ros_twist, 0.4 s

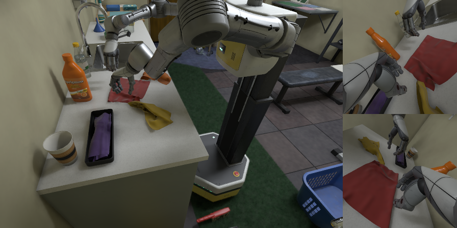R 674 -255 1025, 2 4 -100, 36 93 4, 34, tips 15 26 134, 25 76 135, 6 76 135, -12 76 131. L 642 -10 1023, 4 -3 -100, -80 59 -5, 36, tips 14 -24 134, 24 -77 135, 7 -77 135, -12 -77 131. Base. Camera 641 734 1505, -23 -72 -66, -96 28 3

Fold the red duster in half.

right_twist: {linear: {x: 0.003, y: -0.063, z: 0.016}, angular: {x: 0.02, y: 0.01, z: 0.00}}
right_gripper: {position: 0.034}
right_thumb: {thumb_x: 0.000, thumb_y: 0.000, thumb_z: 0.000}
right_index: {index_x: 0.000, index_y: 0.000, index_z: 0.000}
right_middle: {middle_x: 0.000, middle_y: 0.000, middle_z: 0.000}
right_ring: {ring_x: 0.000, ring_y: 0.000, ring_z: 0.000}
left_twist: {linear: {x: 0.041, y: -0.015, z: 0.019}, angular: {x: 0.00, y: -0.01, z: -0.53}}
left_gripper: {position: 0.036}
left_thumb: {thumb_x: 0.000, thumb_y: 0.000, thumb_z: 0.000}
left_index: {index_x: 0.000, index_y: 0.000, index_z: 0.000}
left_middle: {middle_x: 0.000, middle_y: 0.000, middle_z: 0.000}
left_ring: {ring_x: 0.000, ring_y: 0.000, ring_z: 0.000}
cmd_vel: {linear: {x: 0.000, y: 0.000}, angular: {z: 0.000}}
